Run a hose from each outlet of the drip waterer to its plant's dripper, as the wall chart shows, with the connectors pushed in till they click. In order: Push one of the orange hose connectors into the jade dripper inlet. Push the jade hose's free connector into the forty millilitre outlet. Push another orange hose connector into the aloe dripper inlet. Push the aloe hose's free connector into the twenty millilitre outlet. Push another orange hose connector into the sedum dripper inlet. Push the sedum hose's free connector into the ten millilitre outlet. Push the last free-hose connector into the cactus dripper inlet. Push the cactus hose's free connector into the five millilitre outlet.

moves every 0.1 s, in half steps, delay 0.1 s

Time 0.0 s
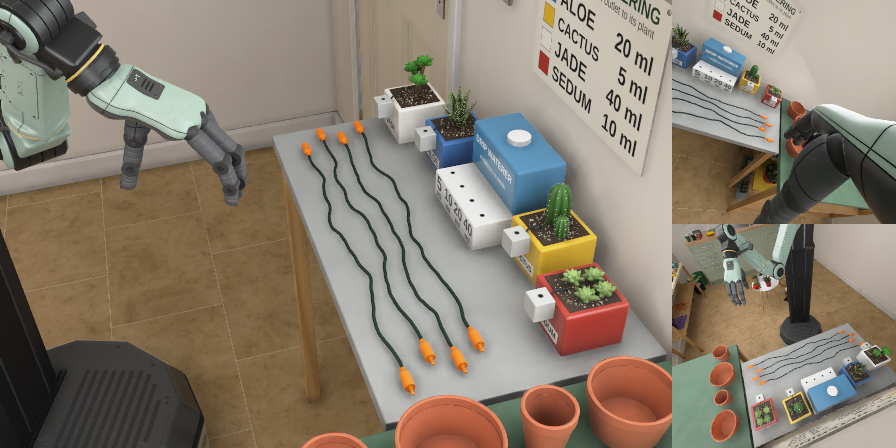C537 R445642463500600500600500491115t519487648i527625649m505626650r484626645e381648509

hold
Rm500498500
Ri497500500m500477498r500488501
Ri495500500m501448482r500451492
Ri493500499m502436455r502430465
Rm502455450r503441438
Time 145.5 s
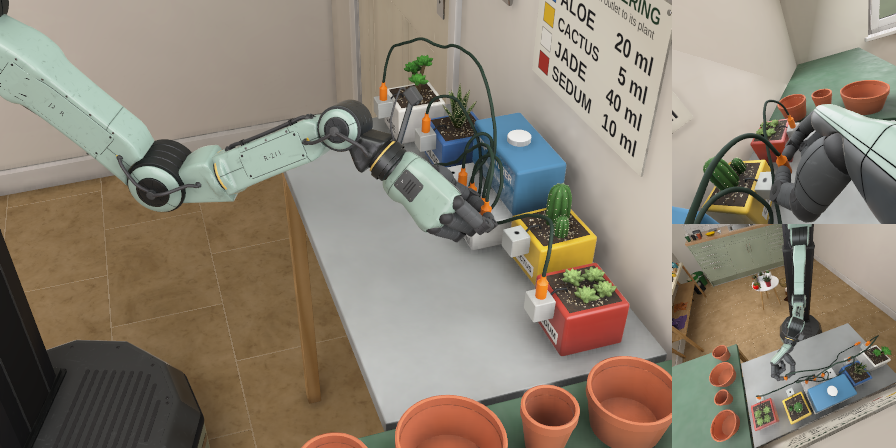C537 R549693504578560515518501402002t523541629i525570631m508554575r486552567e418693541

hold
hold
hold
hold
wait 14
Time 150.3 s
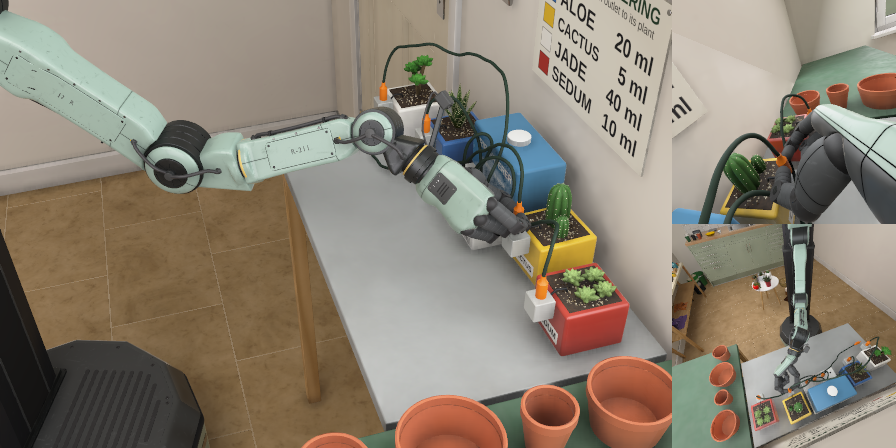C537 R563697506580559514518500402002t522541629i525570631m508554576r486551568e426684542

R500510500
R500510500
R500510500
R497510499
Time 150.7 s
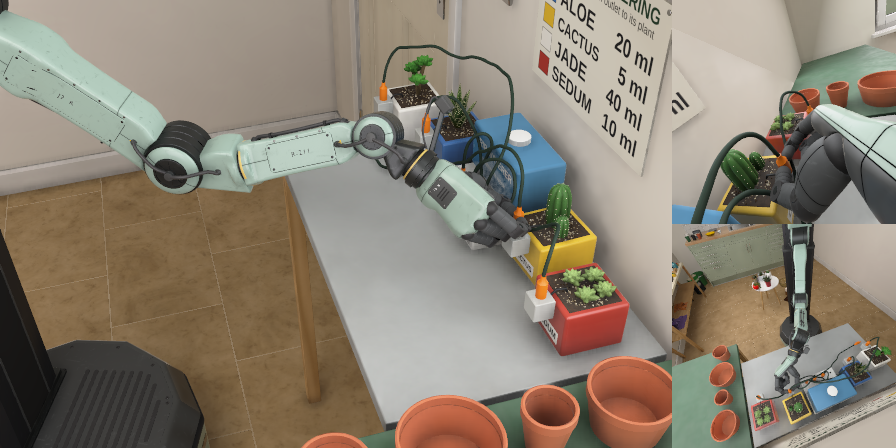C537 R563699506580558514518500402002t522541629i525570631m508554576r486551568e426685542

R497510499t502512495i502488494
R500512500t502514493i502486492
R500514500t502516492i502484491
R500516500t502518491i502482490
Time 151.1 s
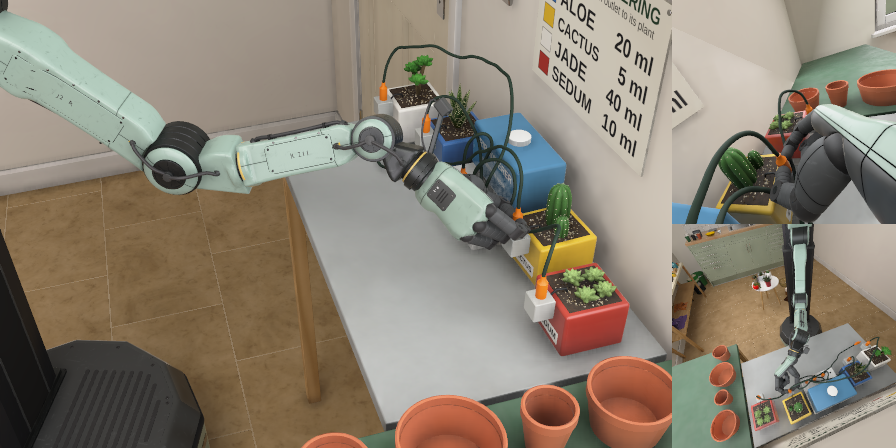C537 R562700506580558514518500402002t522541629i526570631m508554576r486551568e425685542

R501518502t502520489i502481488
R501518502t503522488i503479487
hold
R500520500i503479486
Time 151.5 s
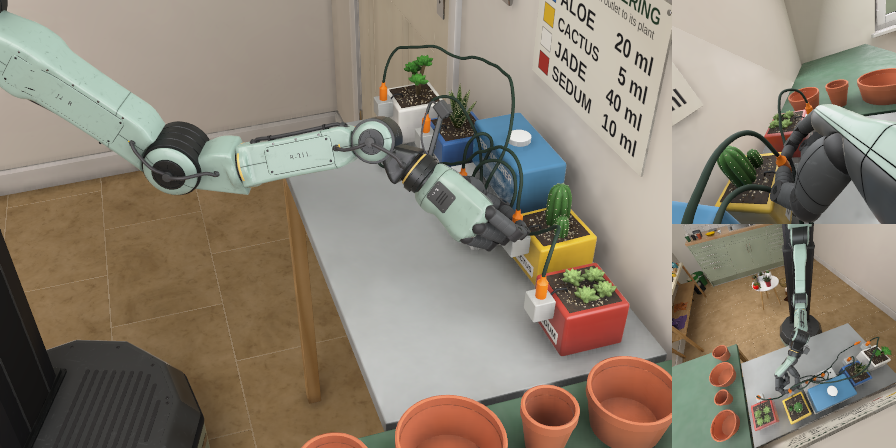C537 R562700506580558514518499402002t522541629i525570631m508554576r486551568e425685542

R501522502
R499524503
R499524503
R499526503
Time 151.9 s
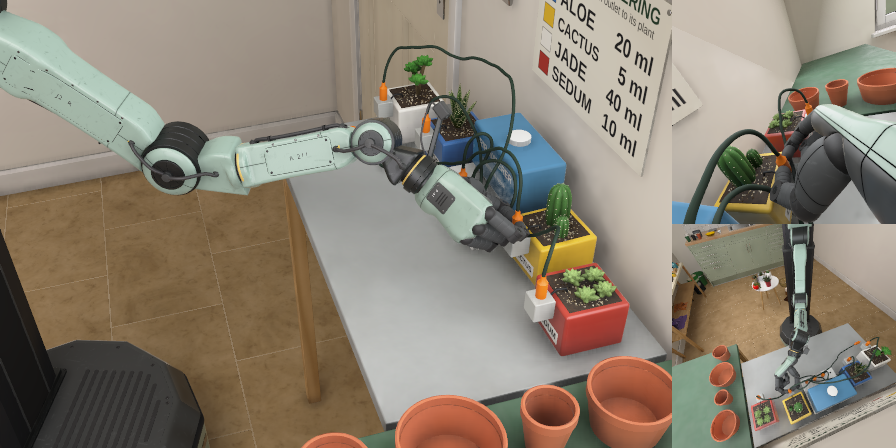C537 R562701506581558514518499402002t523541629i525570631m508554576r486551568e425685542

R499528503
hold
R501528502
hold
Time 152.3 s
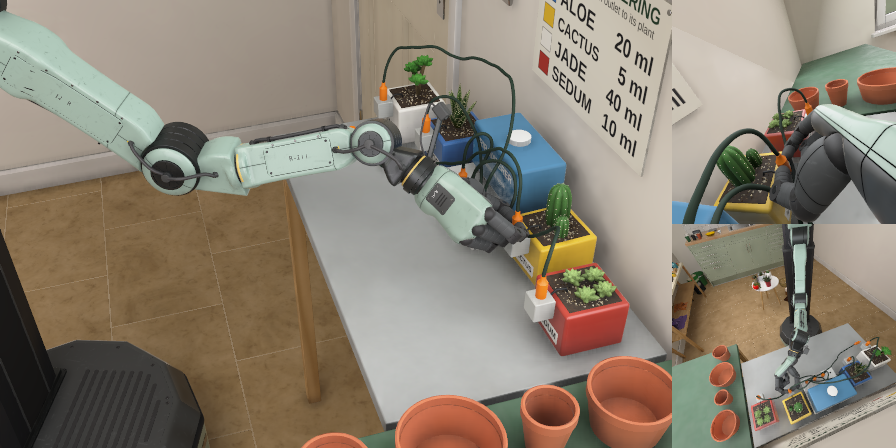C537 R562701506581557514518499402002t523541629i525570631m508554576r486551568e425685542

hold
hold
hold
hold
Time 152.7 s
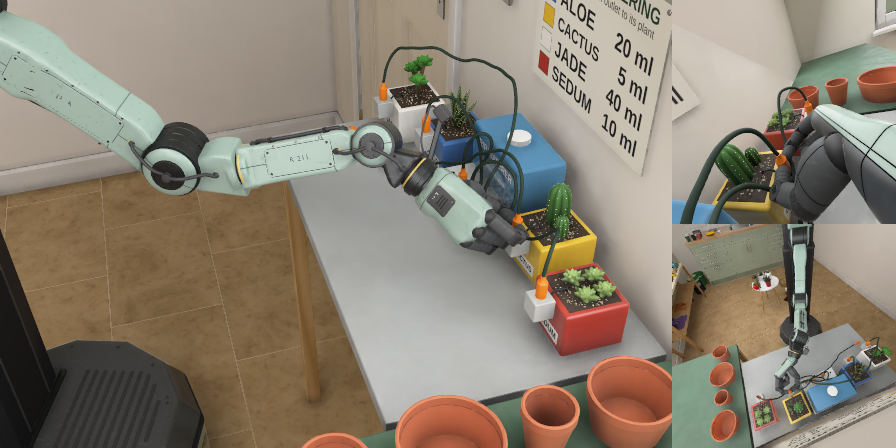C537 R562702506580558514518499402002t523541629i525570631m508554576r486551568e425685542

hold
R501508502i504479487
R501500502t501517491i502484490m500499503r500499502
R501498502t500506497i500496496m500499507r500497507
Rt499493502i496508499m500497510r500498508
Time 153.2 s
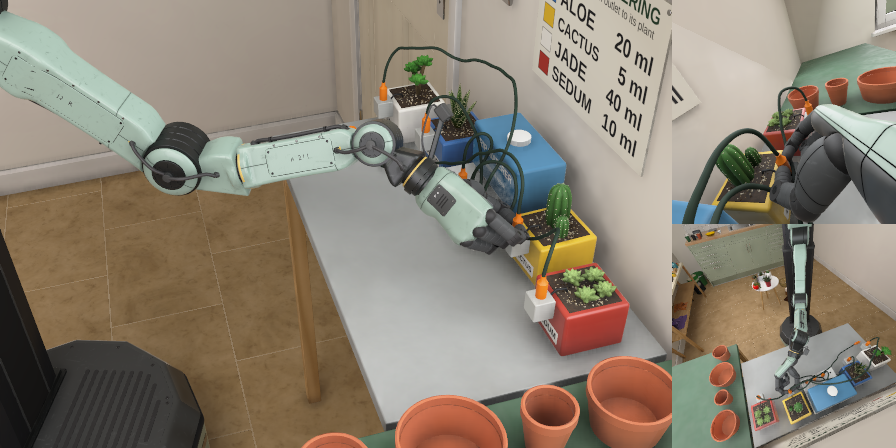C537 R562702506580559514518500402002t523541629i528569631m508554577r487551568e425685542

Rt499492502i491512500m500499509r500499507
Rt500490502i495510500m499501507r500500506
Rt500494499i497507500
Rt500496498m500501502
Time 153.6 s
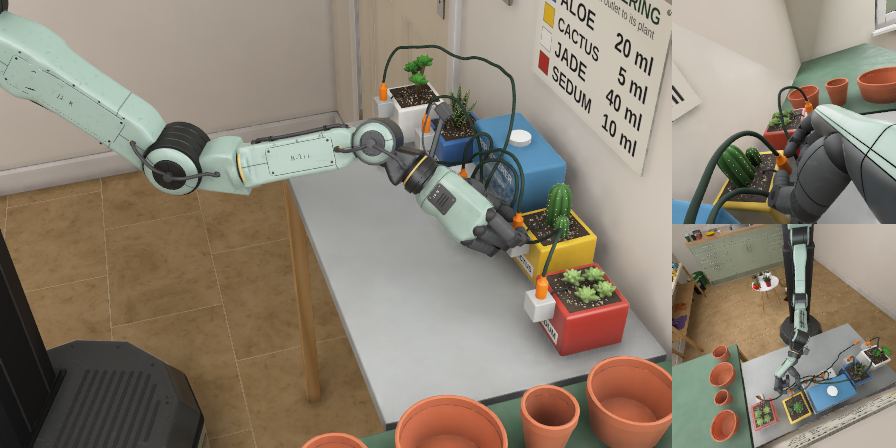C537 R562702506580559514518500402013t522534630i523579630m508552588r487549577e425685542

hold
hold
Rt499500500i498500501
Rt500501500i499499500
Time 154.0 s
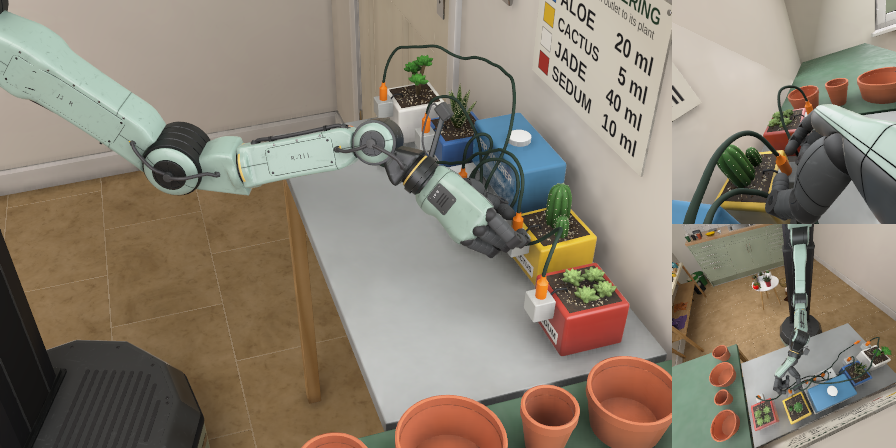C537 R562702506580559514518500402018t522530628i523582630m508553590r487549580e425685542

Rt500502500i499498500
Ri499498500
Rt500502501i499498500
R494496499i500498500
R486490497t500497501i500502500
R472482497t499492501i499506500
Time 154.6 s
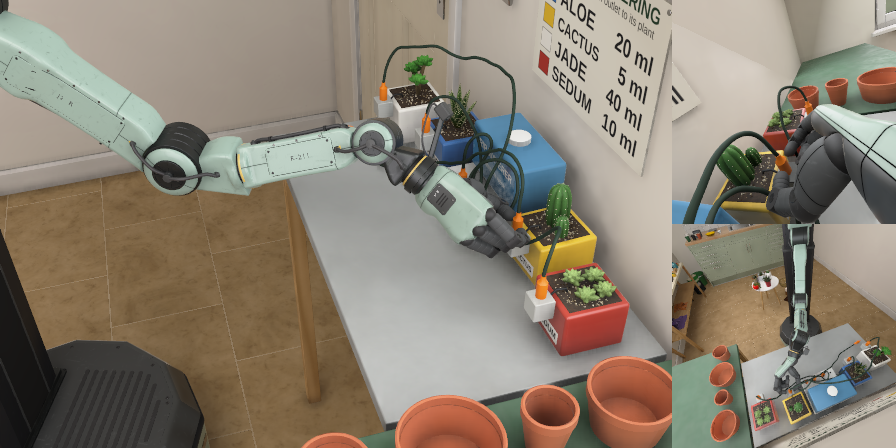C537 R562701506580559514518500402014t523533629i523580631m508553590r487549580e425685542

R458474499500498500500t499486502i499510500
R442464503498494501500t497488505i498511505
R428458504498490501500t496490510i498510510
R421456507497488502500t497492514i498510515
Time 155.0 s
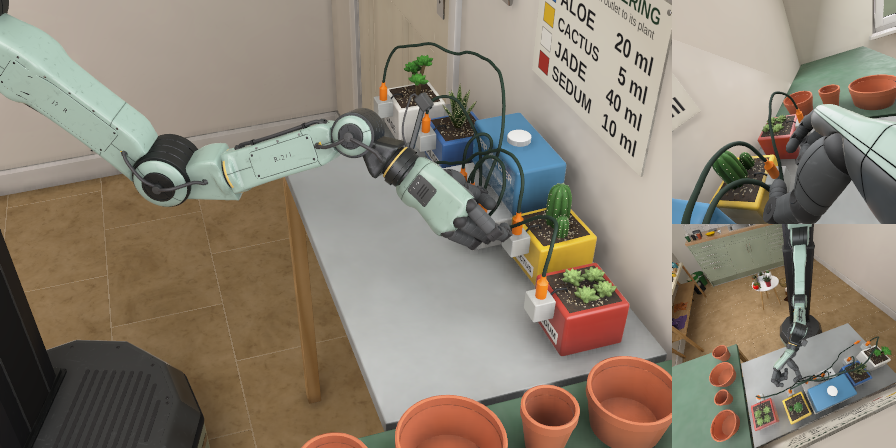C537 R553696506579559515519499402032t521521631i522590632m508553590r487549580e418692542

R416454511497488502500t500492513i499506513
R412452513497486502500t503494508i500503507
R405448516497484502500i500504503
R400450523497480502500t501499501i500504501
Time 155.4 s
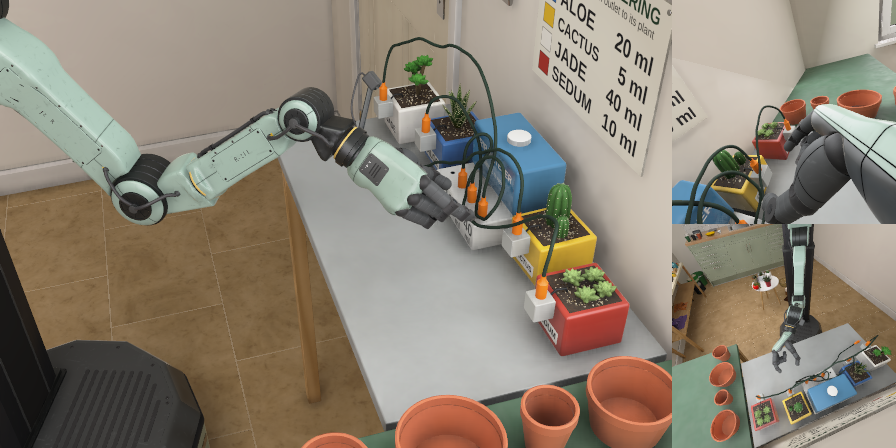C537 R531684509577560521529497404048t520510648i520601649m508553590r487549580e405703542

R405460537493474504500t499498501
R417472556492464506500t499498500
R431490577490454507500t499499500
R441504595488446508500
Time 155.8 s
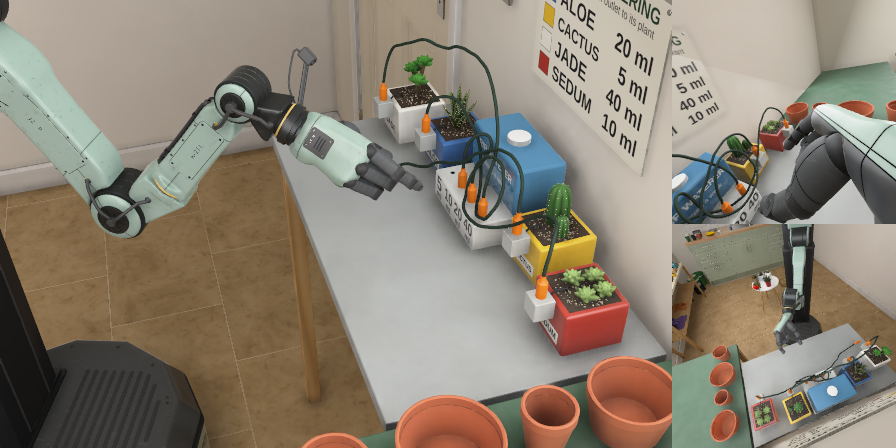C537 R513677517571563532545493411052t520508649i520604650m508553590r487549580e398707541

R446510606487442509500
R452514612487440509500
R456518614487440509500
R461520615487442509500
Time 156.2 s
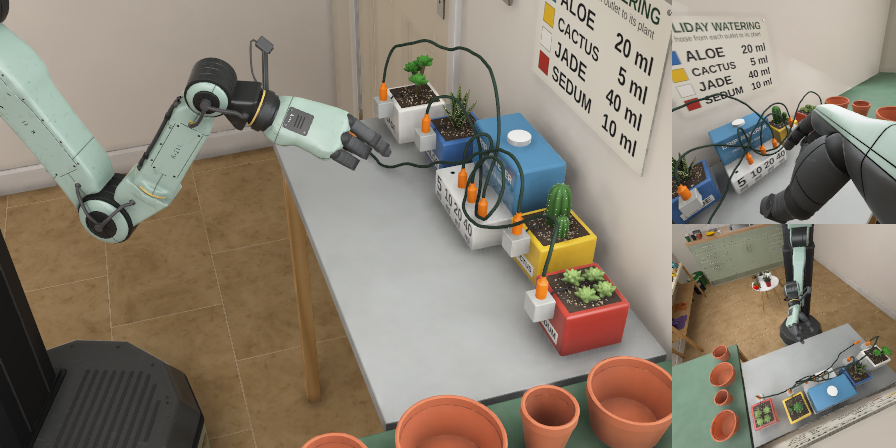C537 R500679541550571549577489438052t519508649i520604650m508553590r487549580e392710543

R471524615487444509500
R482530618488448508500
R496536620491452508500
R507542623491454508500
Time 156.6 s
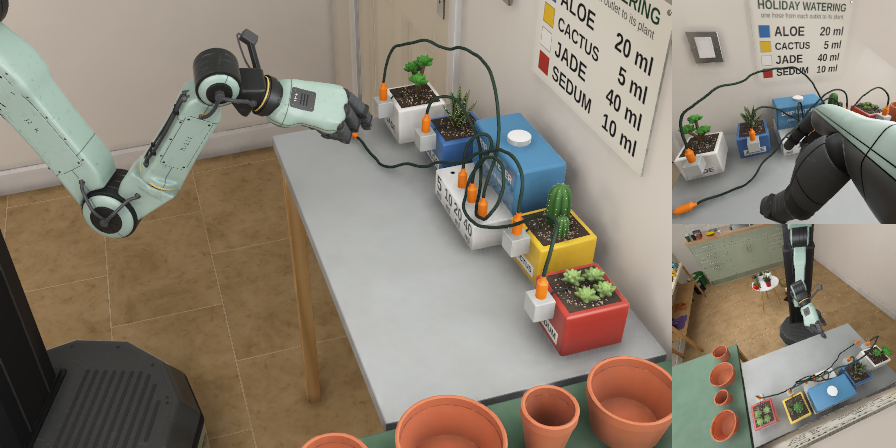C537 R492685566523579556596490475052t519508649i520604650m508553590r487549580e393710548

R512544622490456507500
R511546620492458506500
R508546610492460506500
R506548595491464504500
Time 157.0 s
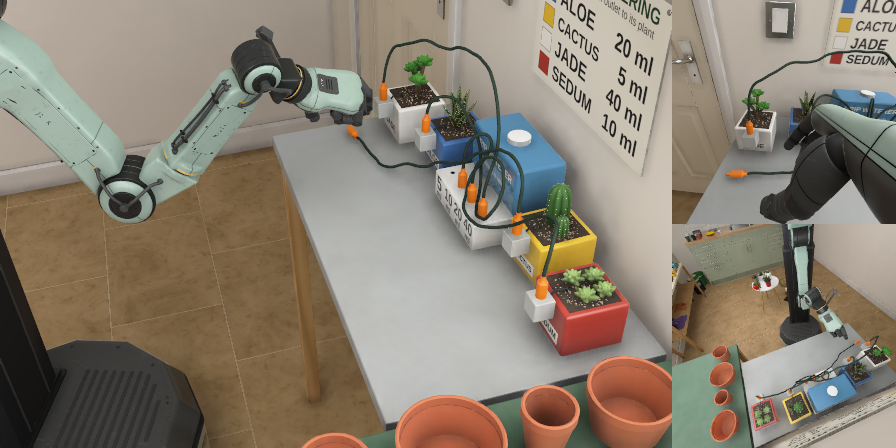C537 R493696596497585553599495512052t520508649i520604650m508553590r487549580e400707557

R504548572492468503500
R501544548495474503500
R499530524497484502500
R499518510498492501500
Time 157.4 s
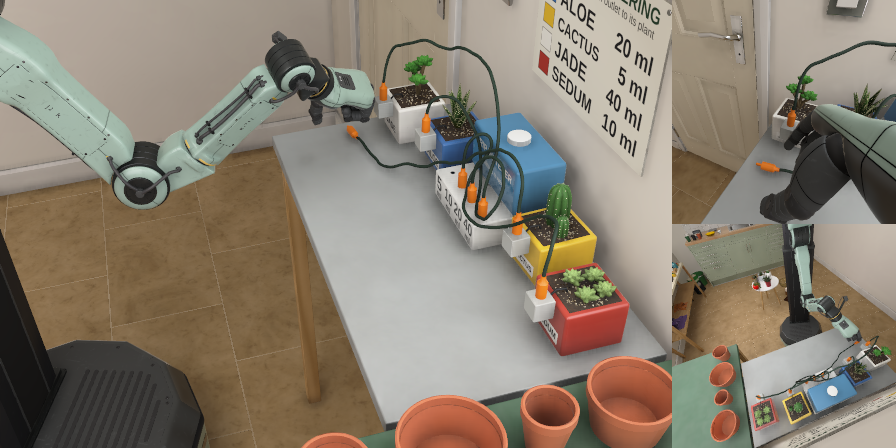C537 R493705609484587547594499533052t520508649i520604650m508553590r487549580e403705561

R501510504500496500500
R501506502
hold
hold
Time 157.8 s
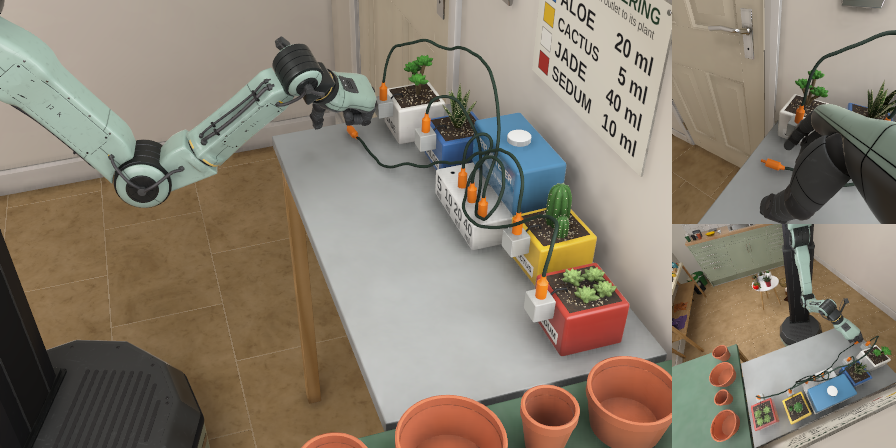C537 R493708610482587545593500537052t520508649i520604650m508553590r487549580e403704561

hold
R499510506t500502500i500498500
R499522513t500505500i500495500m500500499
R499534520t500501500i500498500m499500500
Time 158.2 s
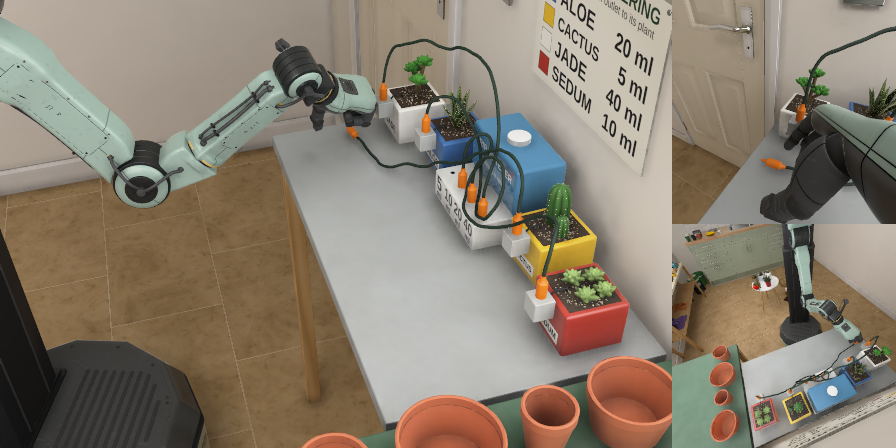C537 R493710611482587545593500537050t519509649i520603650m508553590r487549580e403705561

R500540522t500501500
R501536516t500499500
R500528507
R498520501m501500500
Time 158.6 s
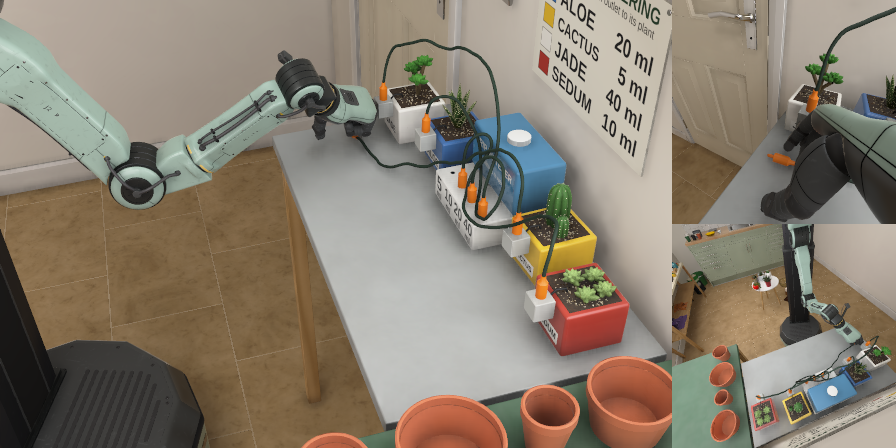C537 R493718615482587545593500537048t520510649i520602650m507553590r487549580e400706562

R497512499
R490506492500490500500
R478502486500476500500
R472500483500470500500
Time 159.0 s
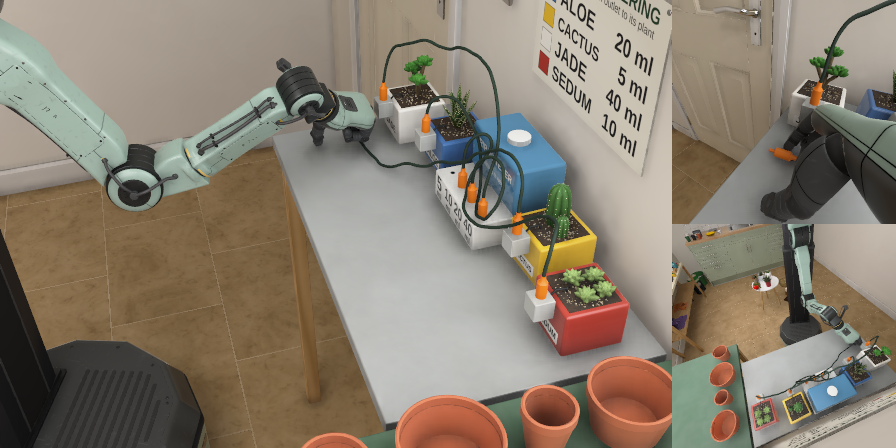C537 R491720614479587544591500542048t520510649i520602650m508553590r487549580e399707562

R473498484500472500500t500501499i500498497
R483496489500482500500t500503497i500498499
R495494496500492500500t500506500i500495501m500500499r500500499
Rt500512499i501489500m500499496r500500497
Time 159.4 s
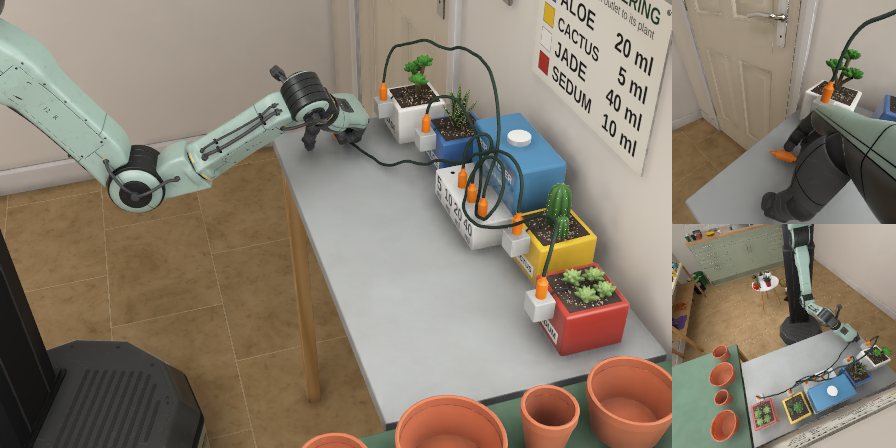C537 R486720611473588540582500557045t520513647i520600648m508553590r487549580e401706560

R499502503t500500498i500498494m499500500r500499500
R501506504t500499492i500501491m500500501r500500501
R502508506i500503492r500500502
R503508508t500500494i501498492
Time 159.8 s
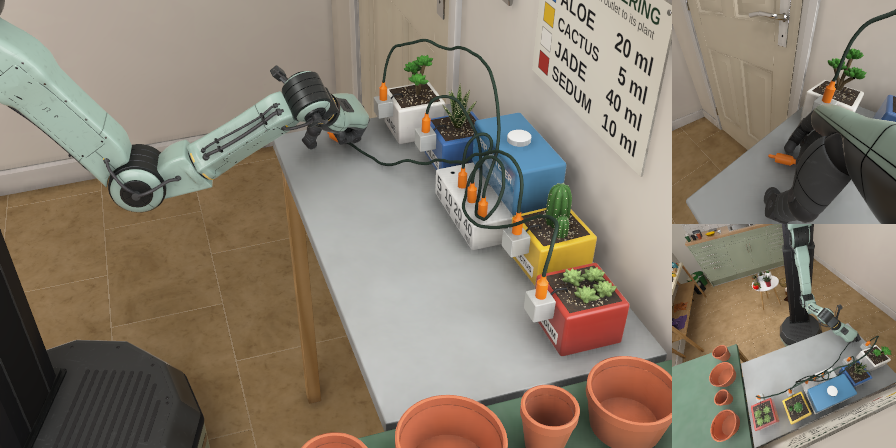C537 R486720611472587540582500557038t520517643i520595642m508553589r487548579e401706560

R503508505t501504491i501496492
R503508505t501506490i501496492
R503510505t501505491i501496495
R503510505t501504496i501497498
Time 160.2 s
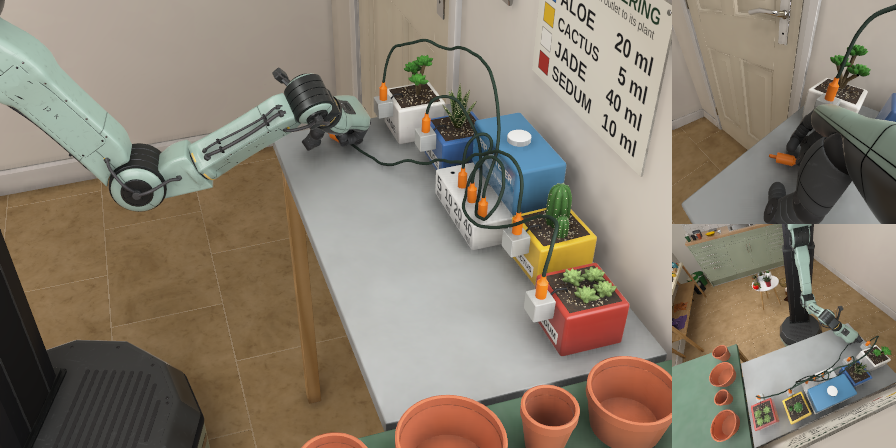C537 R487723613472587540582500557030t521522630i522590631m508553589r487549580e401706561

R505510504t500502501i500497499r500500499
R508508504t500507500i501493498m500500497r500500497
R509506503t500500499i500497500m500500501r500500501
R509506503t501501498i501497500m500500501r500500501
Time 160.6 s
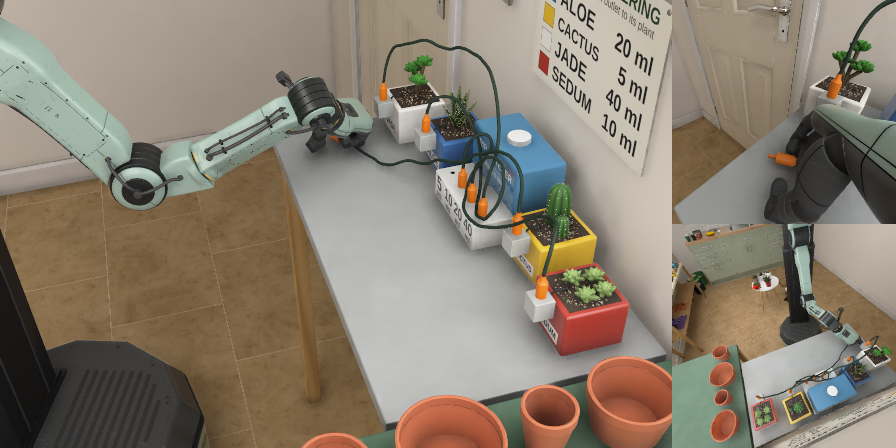C537 R489725614472587540582500557022t522527630i523584629m508553588r487548578e402705561

R511504505t500501499i500497501
R509504503t500504500
R508504502t500505500i500495500
R507504500t500504500i500495500
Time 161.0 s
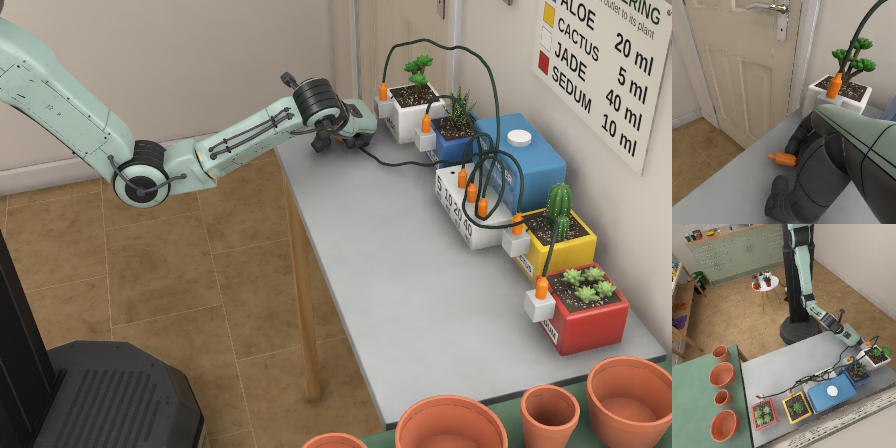C537 R490725614472587540582500557020t522528629i523581630m508553589r487548579e403705561

R506506501t500503500i501495500
Rt500503500i501495500
Rt500503500i501495500
Rt499504500i500495500
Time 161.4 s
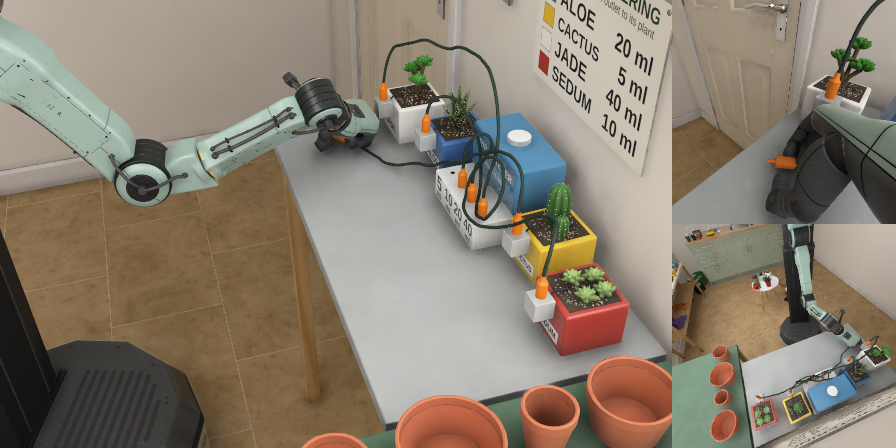C537 R491725614473588540582500557012t523532629i524575631m508553589r487548579e404704561

Rt499504500i500495500
Rt499504500i500501500
Rt500504500i500502500
Rt500501500i501497499
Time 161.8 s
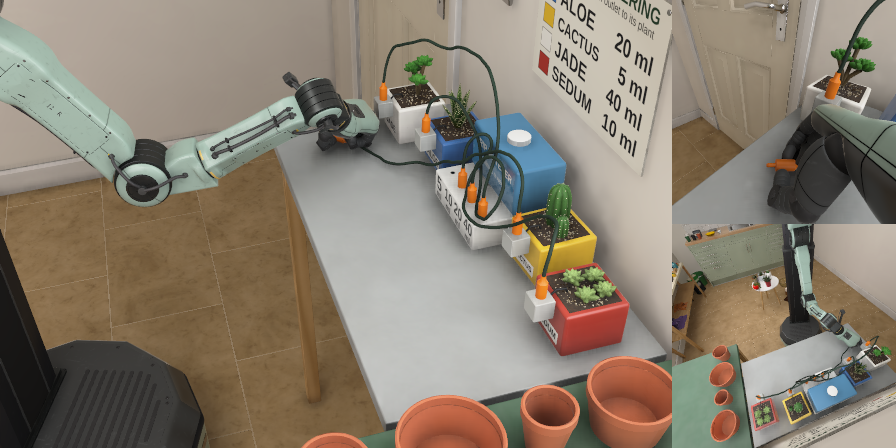C537 R491725614473588540582500557007t523536628i524572631m508553589r487548579e404704561

Rt500505498i501491497m500500497r500500498
Rt500509495i502487494m500499496r500500496
Rt500512495i502487494
R499498498t501512495m500500496r500500497
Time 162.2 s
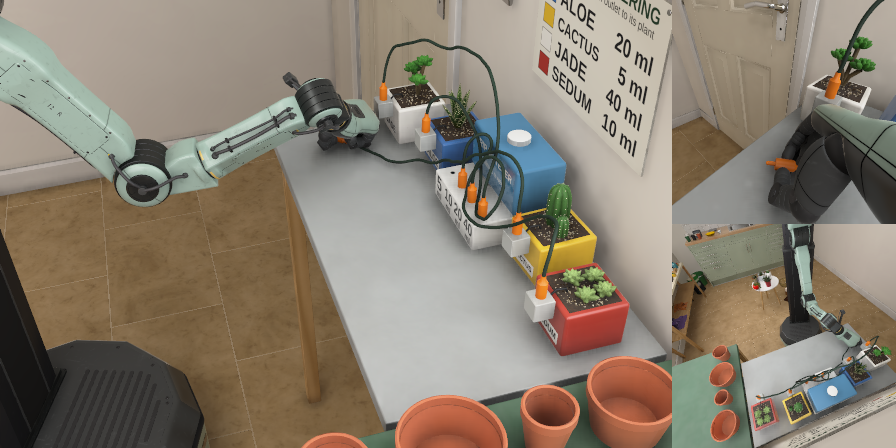C537 R491726614473588540582500557003t523538628i525568629m508552586r487548576e404704561

R496492498i502488495m500500496r500500497
R495480496i502490495m500500496r500500497
R491470494t500507497i501493497m500500496r500501497
R492474496t500506498i501495498m500500496r500501497
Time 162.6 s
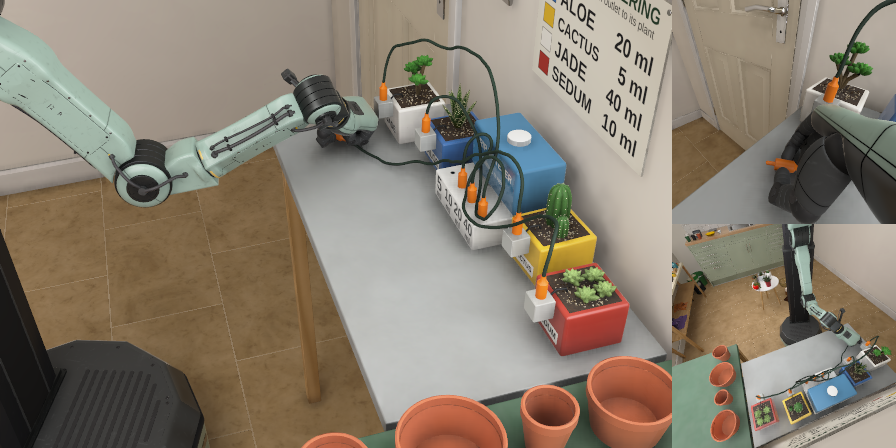C537 R491723614473588540582500557003t523538628i525568630m508552582r487548572e404704561

R496486498m500500496r500501497
R499494498m500501497r500501497
Rr500501498
Rm500502499r500502498
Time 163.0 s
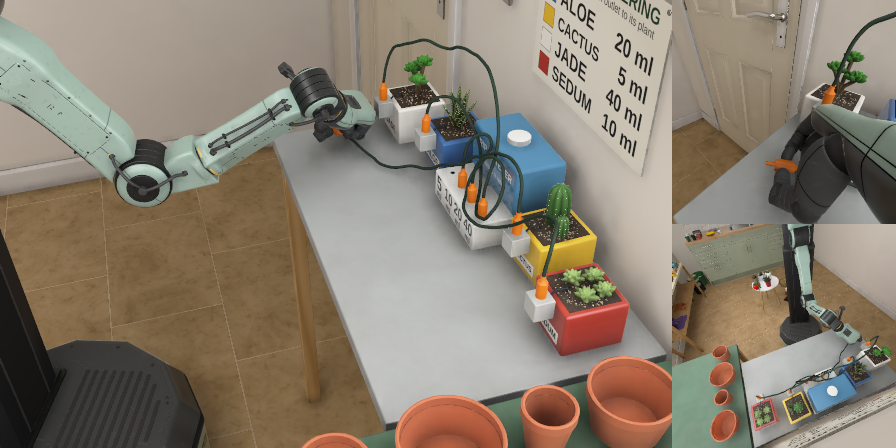C537 R490720613473588540582500557004t523538629i525568630m508553577r487550569e404704561

Rm500501499
R500498500t500508497i501493497
R492488498497498495500t501510495i502491495
R484476494492496488500
R480460484486494478500t501513494i502489494
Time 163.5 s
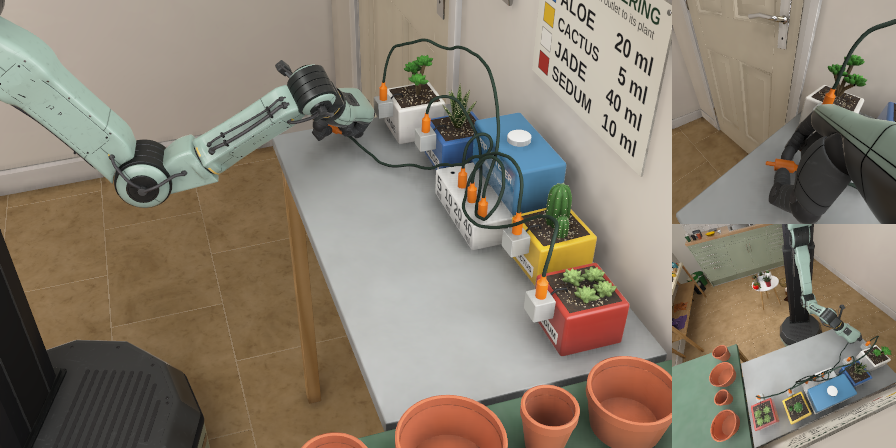C537 R489718613475589538582499558004t523538629i525568630m508554576r487552567e403704561

R481446472479492468500t501515494i502487493
R493438457473490460500t501517493i502485492
R506438443468490456500t502518491i504483490
R516440434467488455500t502520490i502481489
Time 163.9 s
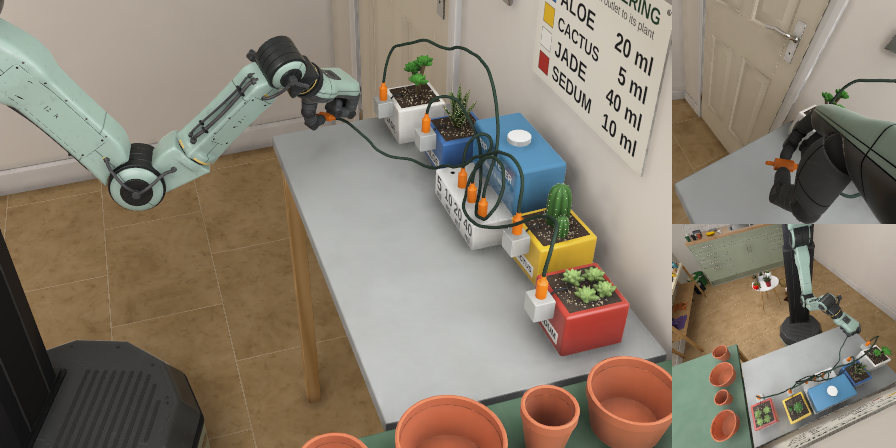C537 R487706604498598521576488564002t522539629i529567630m508554576r487552567e400706561

R524442431466488453500t504522488i501480487
R530446430466488453500i504480488
R535454433469490453500
R548470439471490457500
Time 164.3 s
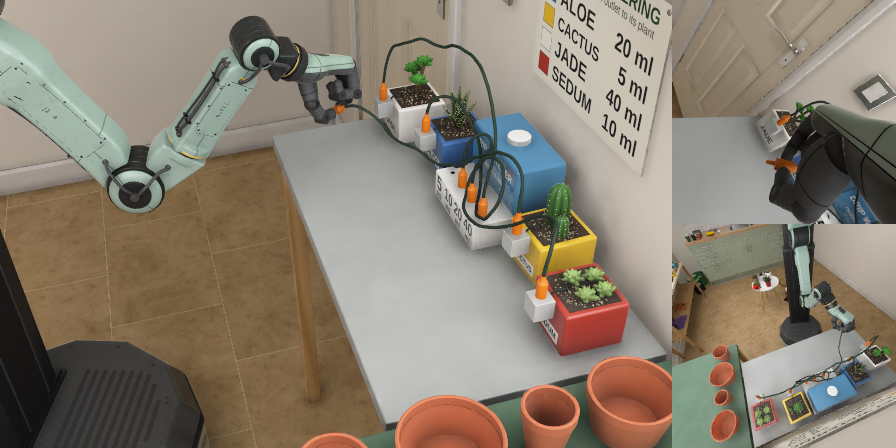C537 R494694588532595498564480574002t523539629i525567630m508554576r487552567e400706559

R562488444472490461500
R576504452476492463500
R588516456477494465500
R592520458477494465500
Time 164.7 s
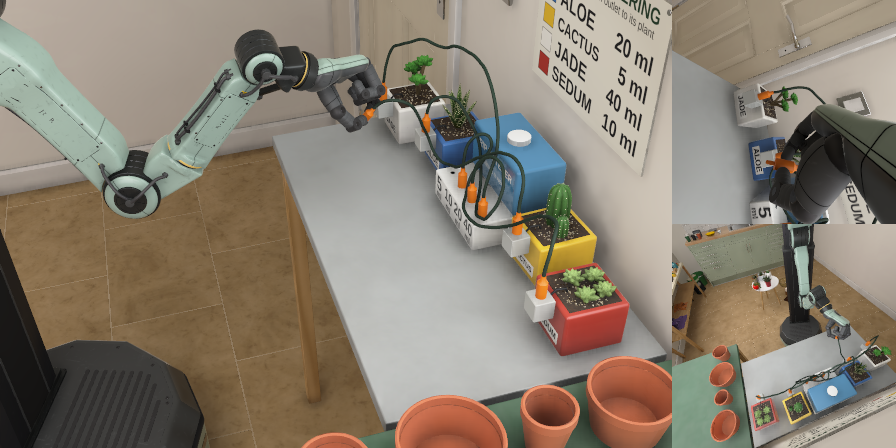C537 R513692574561577482551479583002t523539629i525567630m508554576r487552567e400707556

R592520458478492464500
R589522460479492466500
R585524462482494469500
R571524469486496476500
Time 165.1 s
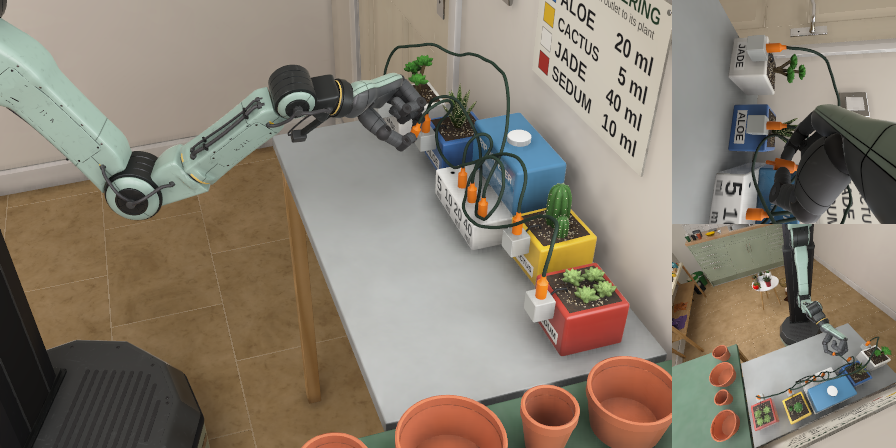C537 R531695566577559476542481589002t523539629i525567630m508554576r487552567e401706554

R552522477491496482500
R530516487493498490500
R514512496
R506506501t503521489i503482489
